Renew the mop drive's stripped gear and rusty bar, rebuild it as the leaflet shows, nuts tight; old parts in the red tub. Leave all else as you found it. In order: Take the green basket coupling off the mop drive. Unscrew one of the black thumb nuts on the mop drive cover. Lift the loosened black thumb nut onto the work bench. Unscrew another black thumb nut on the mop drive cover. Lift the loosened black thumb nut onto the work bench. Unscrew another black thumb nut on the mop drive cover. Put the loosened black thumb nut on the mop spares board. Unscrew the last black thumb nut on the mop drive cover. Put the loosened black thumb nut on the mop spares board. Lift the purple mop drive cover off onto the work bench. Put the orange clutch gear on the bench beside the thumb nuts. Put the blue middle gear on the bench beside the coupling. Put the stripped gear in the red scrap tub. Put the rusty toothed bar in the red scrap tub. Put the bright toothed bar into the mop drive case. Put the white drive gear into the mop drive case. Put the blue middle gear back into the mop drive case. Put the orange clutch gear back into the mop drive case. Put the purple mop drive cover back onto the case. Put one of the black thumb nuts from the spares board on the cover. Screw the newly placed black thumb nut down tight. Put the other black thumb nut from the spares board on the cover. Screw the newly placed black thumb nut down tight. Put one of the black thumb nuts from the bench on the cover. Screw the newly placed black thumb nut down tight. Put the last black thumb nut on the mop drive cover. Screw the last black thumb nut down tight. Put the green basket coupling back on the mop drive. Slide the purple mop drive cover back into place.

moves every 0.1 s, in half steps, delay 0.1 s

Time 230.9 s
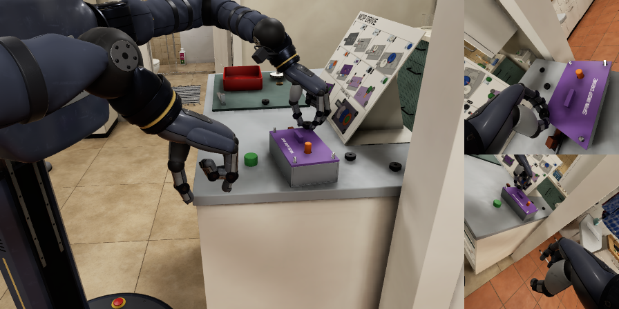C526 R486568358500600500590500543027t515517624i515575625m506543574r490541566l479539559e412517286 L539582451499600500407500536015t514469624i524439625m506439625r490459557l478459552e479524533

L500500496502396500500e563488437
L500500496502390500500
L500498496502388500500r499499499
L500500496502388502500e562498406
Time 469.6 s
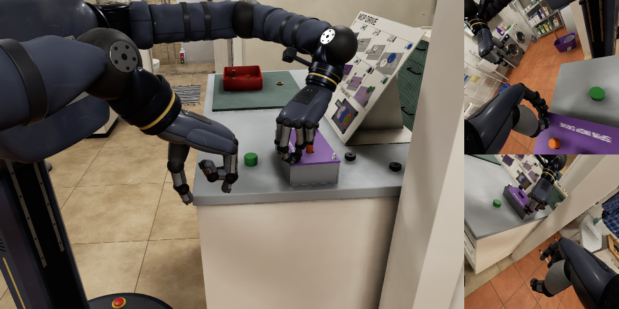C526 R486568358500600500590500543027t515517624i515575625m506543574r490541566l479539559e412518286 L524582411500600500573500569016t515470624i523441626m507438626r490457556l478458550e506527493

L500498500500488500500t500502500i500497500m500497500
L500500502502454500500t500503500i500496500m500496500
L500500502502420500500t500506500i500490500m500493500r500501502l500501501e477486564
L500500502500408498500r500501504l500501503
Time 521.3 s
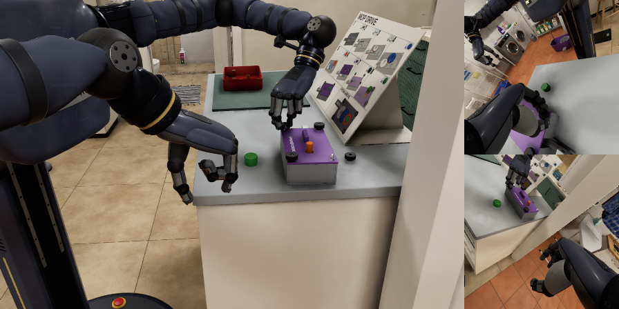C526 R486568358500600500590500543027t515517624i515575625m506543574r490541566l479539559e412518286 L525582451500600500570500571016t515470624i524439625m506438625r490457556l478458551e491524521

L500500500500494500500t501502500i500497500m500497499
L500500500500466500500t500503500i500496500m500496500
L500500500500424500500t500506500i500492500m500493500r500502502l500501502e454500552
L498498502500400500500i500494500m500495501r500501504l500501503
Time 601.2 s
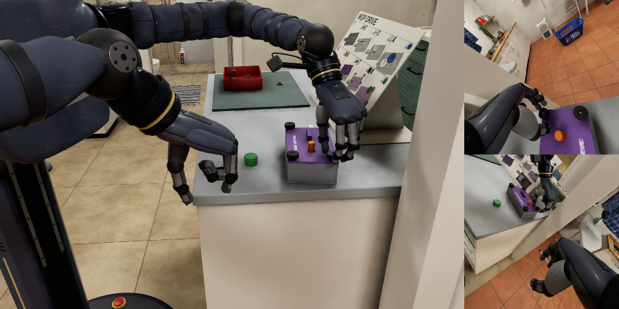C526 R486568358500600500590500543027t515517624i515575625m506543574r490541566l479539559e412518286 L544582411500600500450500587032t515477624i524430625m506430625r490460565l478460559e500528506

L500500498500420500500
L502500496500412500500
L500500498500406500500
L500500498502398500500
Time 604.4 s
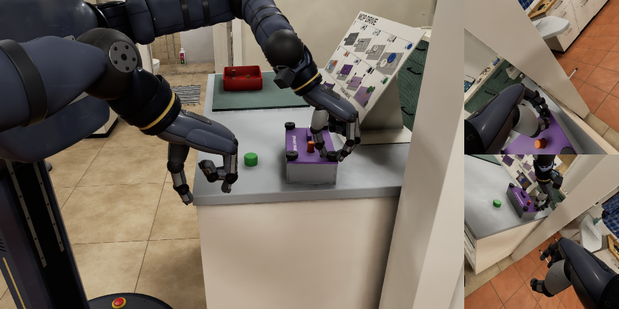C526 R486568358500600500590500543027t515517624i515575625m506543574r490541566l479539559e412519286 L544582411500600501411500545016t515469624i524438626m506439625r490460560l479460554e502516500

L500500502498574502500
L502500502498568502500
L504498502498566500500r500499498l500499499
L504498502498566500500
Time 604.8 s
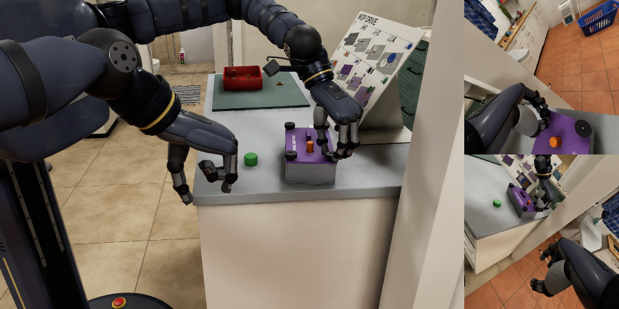C526 R486568358500600500590500543027t515517624i515575625m506543574r490541566l479539559e412519286 L544582411500600501444499583015t516469624i524438626m506439625r490459558l479460553e501518504

L502498502500566500500e507548491
L502498500500570500500t500482494r499498499l500499499e512568475
L502498500500584502500t499486496i499510497m500505498e516568454
L500498500500590502500t499488496i499509497m500504498
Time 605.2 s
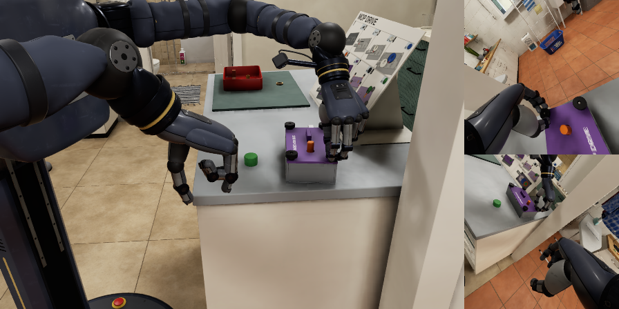C526 R486568358500600500590500543027t515517624i515575625m506543574r490541566l479539559e412519286 L544582412501600500500500600015t516469624i524438626m506440625r490458556l478459551e503531499

L498500500500566500500t499486496i498510497m500505498
L498498500500536500500t499488496i498509497m499504498
L498498500500516500500t498486496i498510497m499504498
Lt498484495i498511497m500505498
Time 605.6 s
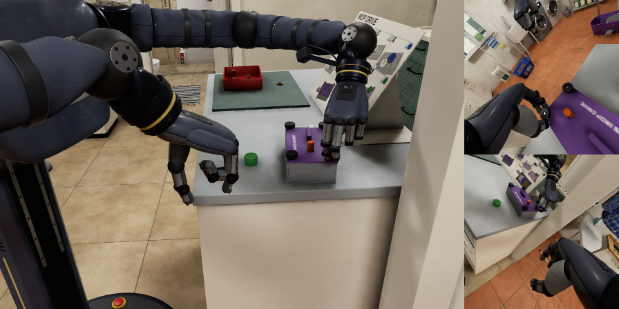C526 R486568358500600500590500543027t515517624i515575625m506543574r490541566l479539559e412519286 L544582411500600500541500591016t516469624i524438626m506440624r490457556l478458551e506534491

L500498500500502500500t498482494i498512496m500506498
hold
hold
hold
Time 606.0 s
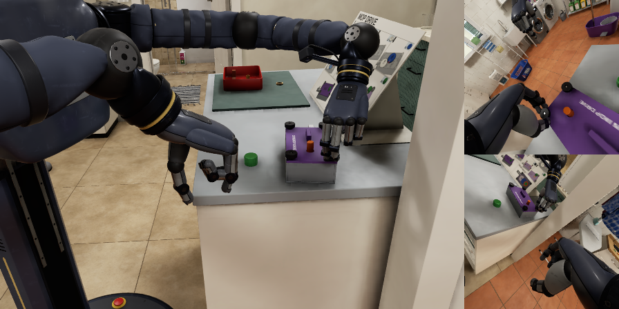C526 R486568358500600500590500543027t515517624i515575625m506543574r490541566l479539559e412519286 L544582411500600500542500591015t516469624i524438626m506441625r490457556l478458551e506534491

hold
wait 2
L500496500500514500500
L500496500500524500500
L500498500500520500500t497482494m500505497
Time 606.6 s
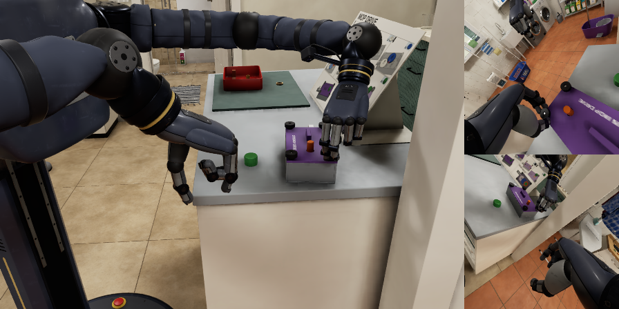C526 R486568358500600500590500543027t515517624i515575625m506543574r490541566l479539559e412519286 L544582411500600500550501587015t516469624i524438626m506441625r490457556l478458551e506534488

hold
hold
hold
hold
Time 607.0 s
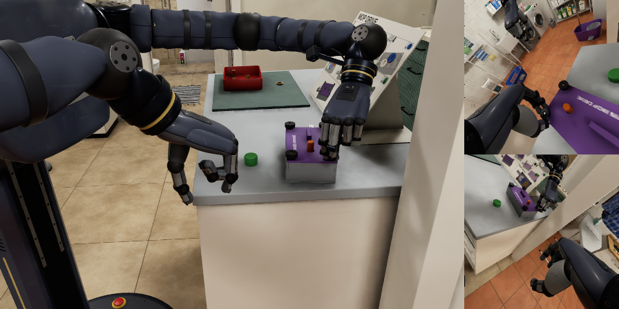C526 R486568358500600500590500543027t515517624i515575625m506543574r490541566l479539559e412519286 L544582411500600500553501585015t516469624i524438626m506441624r490457556l478458551e507534487

Lt496483494
hold
hold
L500498500500516498500
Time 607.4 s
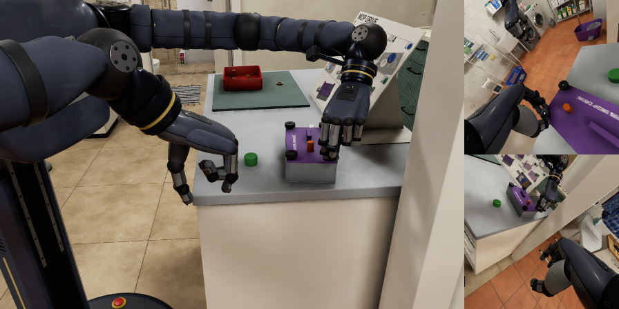C526 R486568358500600500590500543027t515517624i515575625m506543574r490541566l479539559e412519286 L544582411500600500553501585015t515469624i524438626m506441624r490457556l478458551e507534487

L500498500500526498500
L500498500500520500500
hold
hold
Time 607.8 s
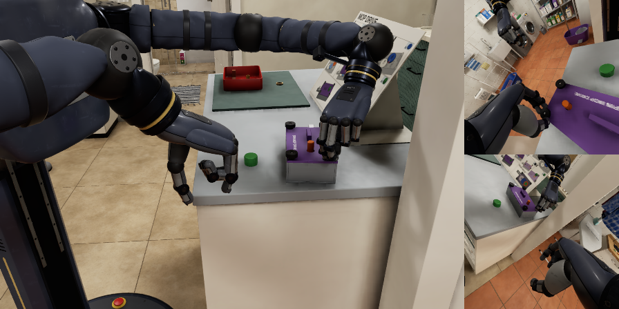C526 R486568358500600500590500543027t515517624i515575625m506543574r490541566l479539559e412519286 L544582411500600499564500577015t515469624i524438626m506441624r490457556l478458551e507535483

L498498500502502500500
Lm500504498
hold
hold
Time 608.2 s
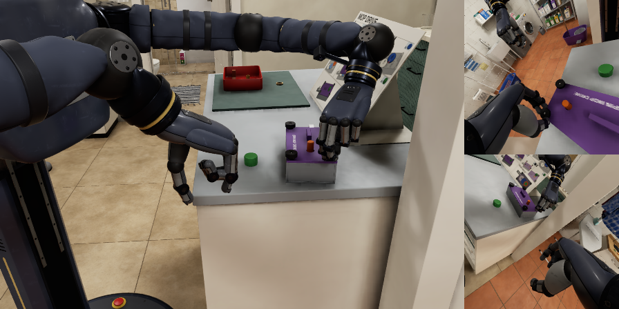C526 R486568358500600500590500543027t515517624i515575625m506543574r490541566l479539559e412519286 L544582411500600500564500577015t515469624i524438626m506441624r490457556l478458551e508534483

L500498500498514500500
L500498500498524500500
L500498500500520500500
hold
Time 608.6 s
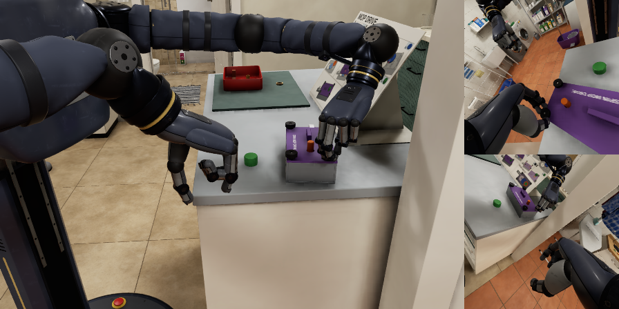C526 R486568358500600500590500543027t515517624i515575625m506543574r490541566l479539559e412519286 L544582411500600499572501569015t515468624i524437626m506441624r490457556l478458551e508534479

hold
L498498500500502500500
hold
hold
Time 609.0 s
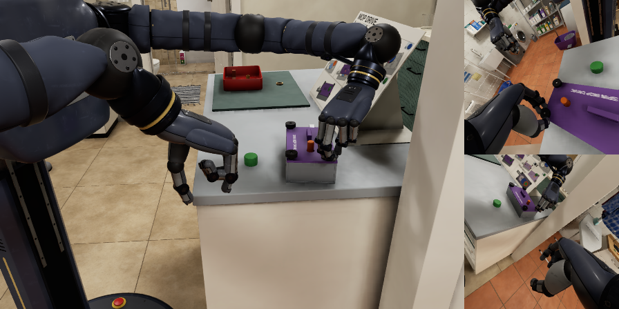C526 R486568358500600500590500543027t515517624i515575625m506543574r490541566l479539559e412519286 L544582411500600500573500568015t515469624i524437626m506441624r490457556l478458551e508534478

Lt497487496i499510497m500502499
Lt499496499i500504499m500501500
L500498500500498500500t500501500i500499500m500499500
L500498500500488500500t500502500i499498500m500498500
L500498502502448498500t499503500i499497500m500496500e491494561
L498500502502410500500t499504500i500496500m500495500
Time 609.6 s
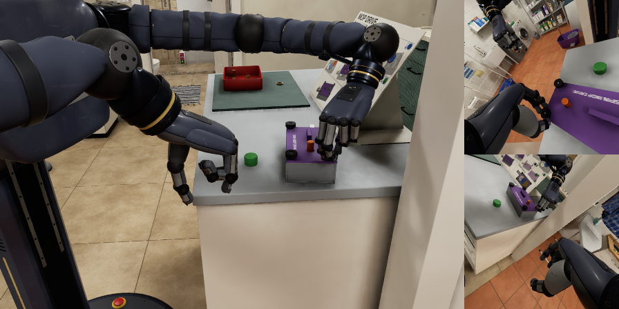C526 R486568358500600500590500543027t515517624i515575625m506543574r490541566l479539559e412519286 L545582411501600501560499580020t515471624i524435626m506439624r490457556l478458551e507534484

L496500504498398500500t500506500i500494499m500492500r500502504l500502504
L496500504498402500500t500504500r500501504l500501503e471478589
L496500502498410500500m501495501r500502507l501502506
L498498498498420500500i500499500r500500504l501500503
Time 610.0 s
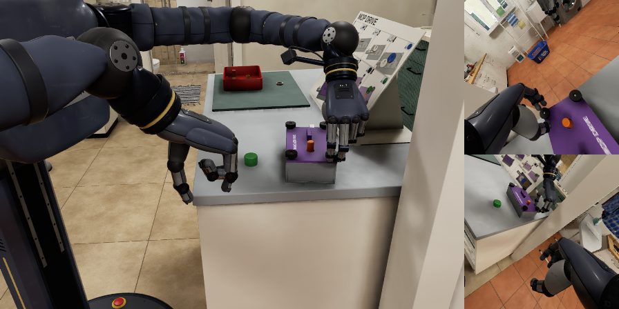C526 R486568358500600500590500543027t515517624i515575625m506543574r490541566l479539559e412519286 L544582412500600501490499600031t515476624i524429625m506431625r490459560l478460555e502530502

L498500498498426500500r500500504l500500503
L498500500500426500500i500501500r500500502l500500502
Re500498500 L498500502500426500500r500500502e498502504
Re500496500 L498498500500428500500e501534494
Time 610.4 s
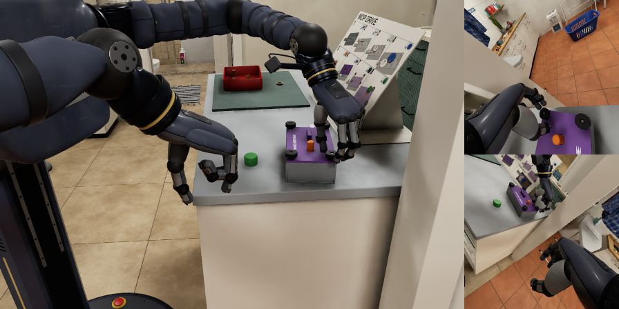C526 R486568358500600500590500543027t515517624i515575625m506543574r490541566l479539559e412519286 L544582412500600500439500579032t515476624i524430625m507430625r490459564l478460558e500527506

L500500500500436500500r500500501l501500501e505548484
L502500498500454498500r500501501
L502502500500472498500
L500500500500488500500r500501501
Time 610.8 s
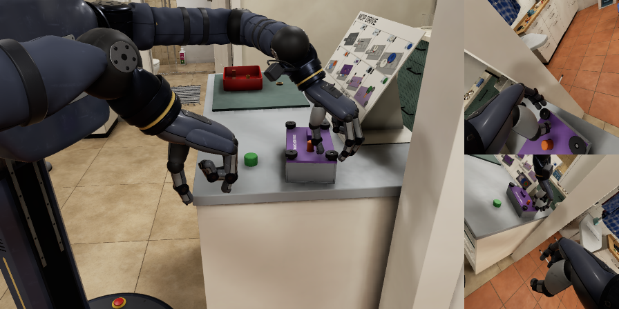C526 R486568358500600500590500543027t515517624i515575625m506543574r490541566l479539559e412518286 L544582412501600500415501552032t515476624i524430625m507430625r490460566l479460559e501534504

hold
hold
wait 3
L498502500
hold
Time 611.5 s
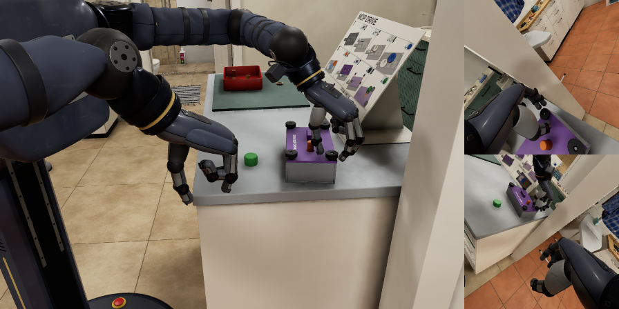C526 R486568358500600500590500543027t515517624i515575625m506543574r490541566l479539559e412518286 L544582412500600500414500551032t515476624i524430625m507430625r490460566l479460559e501534503

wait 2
Lt500496500i500504500m500505500
hold
L500500500500502500500i500504500m500505500
Lt500497500i500504500m500505500
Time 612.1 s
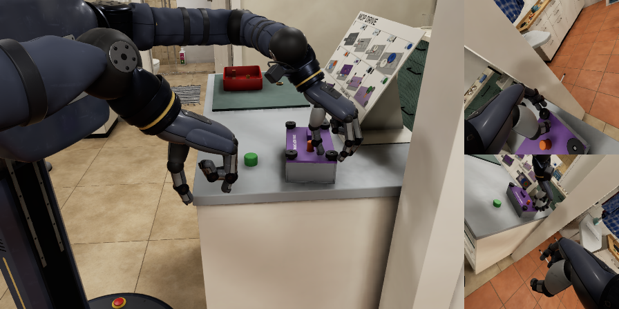C526 R486568358500600500590500543027t515517624i515575625m506543574r490541566l479539559e412518286 L543582412500600500414500552025t515473624i524433625m507434625r490460566l479460559e501534503

L500500500500502500500t500497500i500504500m500505500
Li500504500m500505500
L500500500500502500500t500497500i500505500m500500499
L498500500500504500500i500501500m500503499
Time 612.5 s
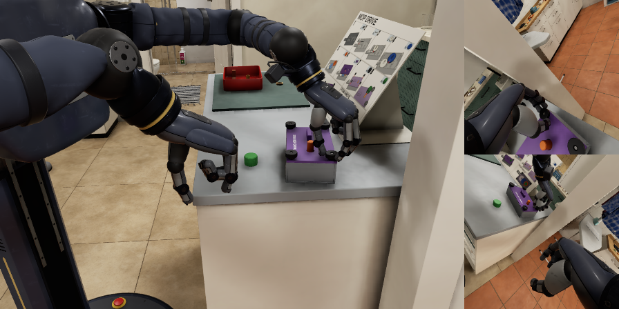C526 R486568358500600500590500543027t515517624i515575625m506543574r490541566l479539559e412518286 L544582412500600500415500553019t515471624i524437625m507438626r490460566l479460559e501534503

L498500500500512500500t501490497i499504498m499506497r500499498l500500499
L498500500500518500500t502484495i499507497m499510496r500500497l500500497
L500500502500514500500t501487496i499506498m499507497
L500498500500506500500i499507499m500507498r500500497
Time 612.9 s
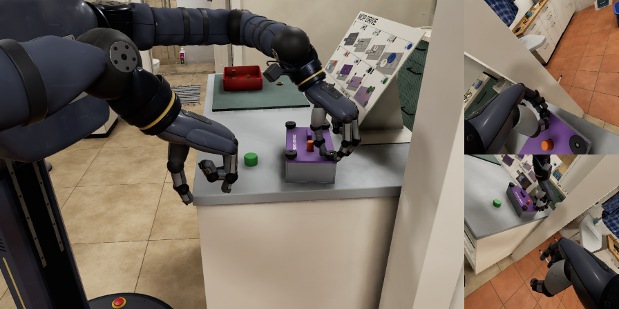C526 R486568358500600500590500543027t515517624i515575625m506543574r490541566l479539559e412518286 L544582412500600500420500561016t516469624i524438625m506439625r490460564l479460557e501534505

L500498500500502500500i499507498r500500497l501499498
Ll501499498
Lr500500497l501499498
Ll500500498
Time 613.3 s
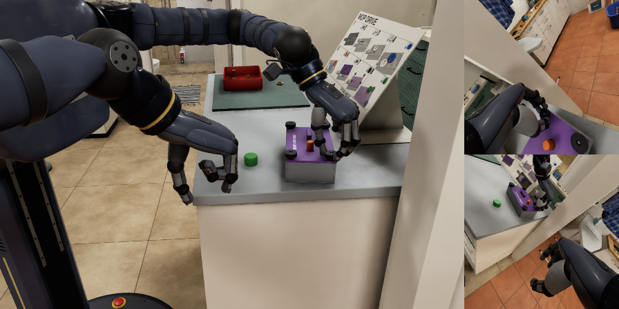C526 R486568358500600500590500543027t515517624i515575625m506543574r490541566l479539559e412518286 L544582412500600500421500562016t516469624i524438625m506440625r490460559l479459554e501534505

hold
Lt499488496r500499497l500500498
L500500500500504500500
L500498500500522500500
L500498502500536500500r500499499l500499499
L500498502500528500500
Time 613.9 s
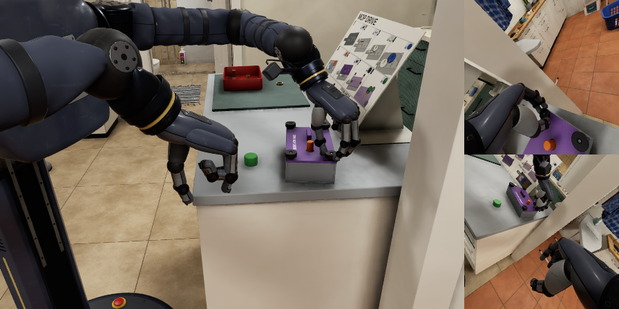C526 R486568358500600500590500543027t515517624i515575625m506543574r490541566l479539559e412518286 L544582412500600500429500570016t517469624i524438625m506440625r490459557l479459552e500534506

L498498500500512500500t498486496i498508498r500499499
Lt497484495i498509497m500507497r500498499
Lt497482494i498510497
hold
Lt496482494
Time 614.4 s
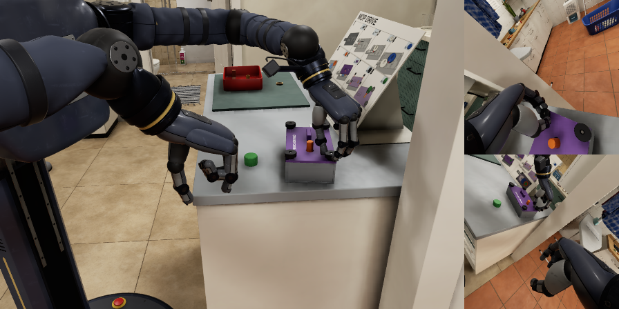C526 R486568358500600500590500543027t515517624i515575625m506543574r490541566l479539559e412518286 L544582412500600500435500576015t517469624i523438625m506440625r490457556l478458551e500534506

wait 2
L500500500
L500500500500504500500
L500498500500522500500
L500498500500538500500
L502498500500528500500t495483494
L500500500500512500500
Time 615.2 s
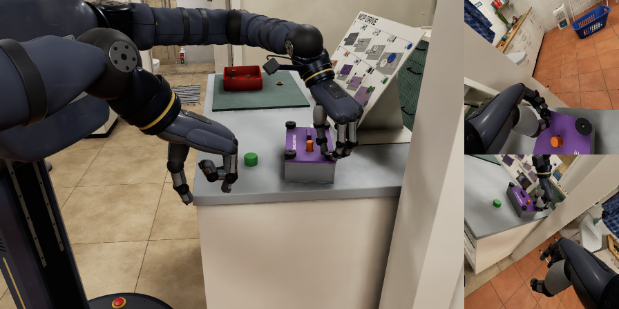C526 R486568358500600500590500543027t515517624i515575625m506543574r490541566l479539559e412518286 L544582412500600500449500586014t519469624i523438625m506441625r490457556l478458551e500534506

Lt492483494
hold
hold
L500498500500528500500
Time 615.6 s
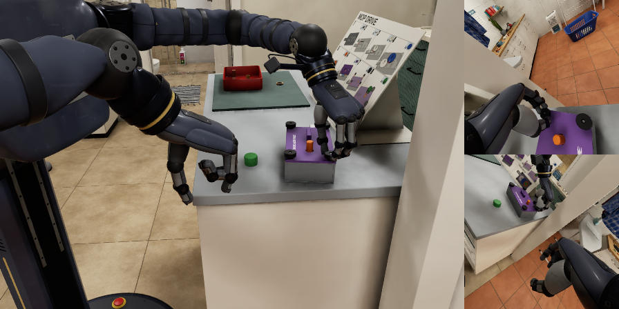C526 R486568358500600500590500543027t515517624i515575625m506543574r490541566l479539559e412518286 L544582412500600500451500587014t518469624i523438625m506441625r490457556l478458551e500534506

L500498500500550500500
L500500500500538500500t491483494
L500500500500516500500
hold
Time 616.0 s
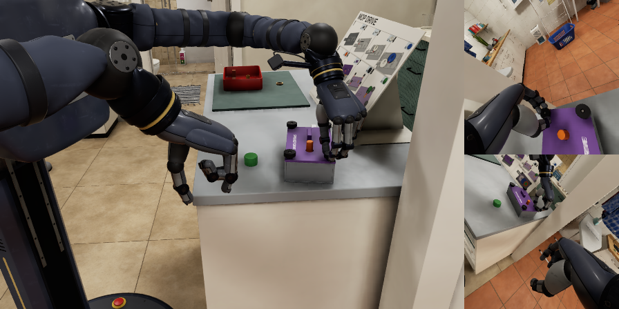C526 R486568358500600500590500543027t515517624i515575625m506543574r490541566l479539559e412518286 L544582412500600500474500597015t518469624i523437625m506442625r490457556l478458551e500536505

hold
hold
hold
hold
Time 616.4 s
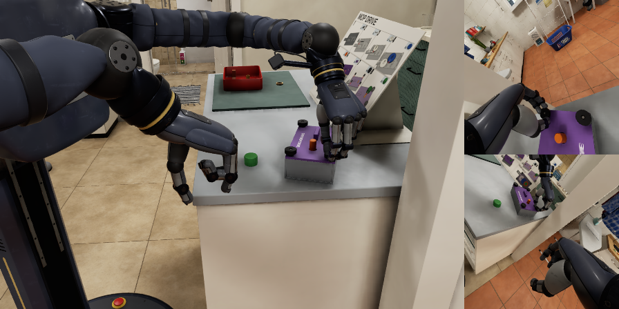C526 R486568358500600500590500543027t515517624i515575625m506543574r490541566l479539559e412518286 L544582412500600500474500597015t515469624i524438625m506441625r490457556l478458551e500536505

Lt493485495i499510497m500505498
Lt497493498i500504499m500502499
Lt500501500i500499500m500499500
Lt500502500i499498500m500498500
Lt500503500i499497500m500497500
Lt499504500i500496500m500496500
Lt499509500i500491500m500487500r500501502l500501502
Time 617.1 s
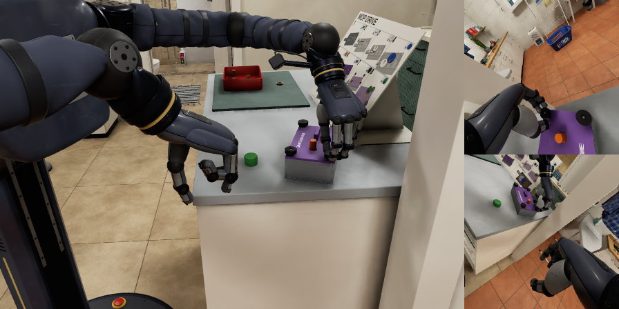C526 R486568358500600500590500543027t515517624i515575625m506543574r490541566l479539559e412518286 L544582412500600500475500597021t516472624i523434626m506438625r490457556l478458551e500536505

Lt499512500i500488500m500483500r500502506l500501503
Lm500487500r500502504l501503504
Lr500503504l501501505
Lr500502504l500500503
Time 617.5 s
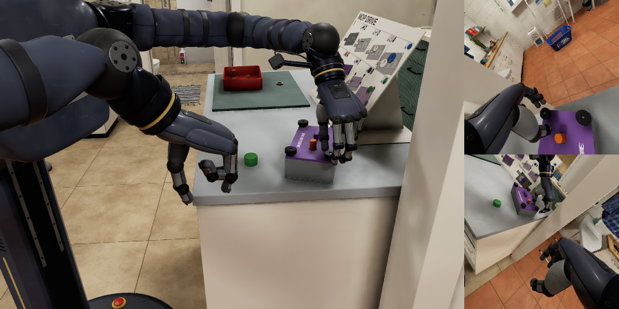C526 R486568358500600500590500543027t515517624i515575625m506543574r490541566l479539559e412518286 L544582412500600500475500597046t515483624i523423626m506422625r490459560l479461555e500536505

Ll500500503
hold
L500498500r500500502
Lr500499501l500500501
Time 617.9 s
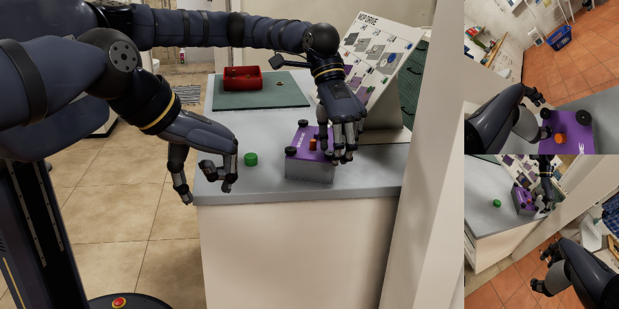C526 R486568358500600500590500543027t515517624i515575625m506543574r490541566l479539559e412518286 L544582412500600500475500597048t515484624i523422626m506422625r491461565l479461558e500536505

Lr500499501
Lr500499501
L500496500
L500492500
L498480500
L496468502
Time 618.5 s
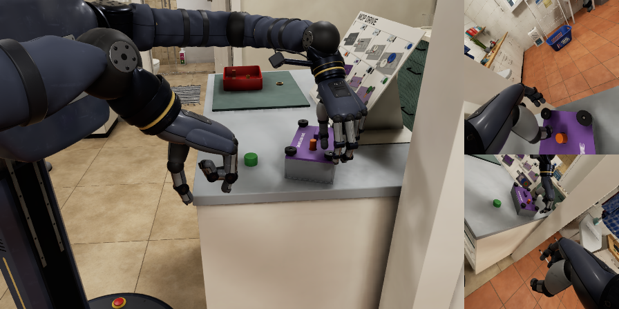C526 R486568358500600500590500543027t515517624i515575625m506543574r490541566l479539559e412518286 L544581412500600500475500597048t515484624i523422626m506422625r491460566l478461559e501535505

L473466516
L437470533
L410480550500498500500e458482574
L396490557500496500500
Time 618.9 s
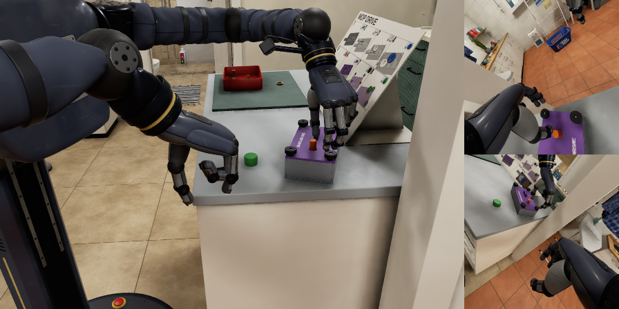C526 R486568358500600500590500543027t515517624i515575625m506543574r490541566l479539559e412518286 L534574417501600500475500597048t515484624i523422626m506422625r491460566l478461559e495531515

L392502557500496502500
L392510557500496502500
L406532550500496502500
L423558541
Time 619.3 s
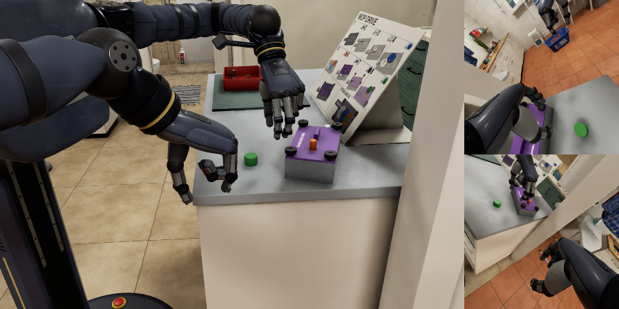C526 R486568358500600500590500543027t515517624i515575625m506543574r490541566l479539559e412518286 L514574428501600500472500596048t515484624i523422626m506422625r491460566l478461559e485530528

L450564526
L479552512500498502500
L494536502
L500522500
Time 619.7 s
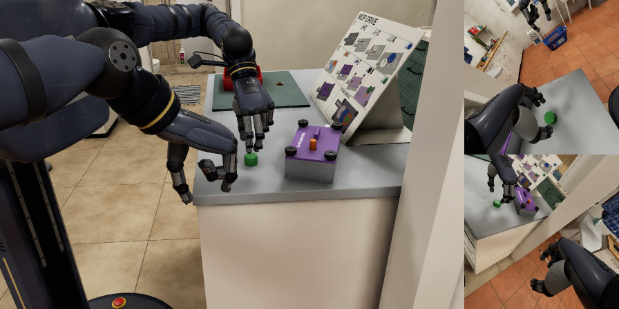C526 R486568358500600500590500543027t515517624i515575625m506543574r490541566l479539559e412518286 L502587434500600500470500595048t515484624i523422626m506422625r491460566l478461559e476533535

L500512500
L498506500
L500504500
hold
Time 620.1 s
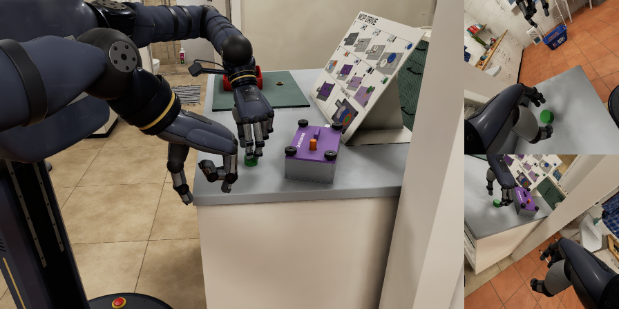C526 R486568358500600500590500543027t515517624i515575625m506543574r490541566l479539559e412518286 L502589434500600500470500595048t515484624i523422626m506422625r491460566l478461559e477533535

hold
hold
hold
L504510502t500495500i500505500m500505500
L510520503
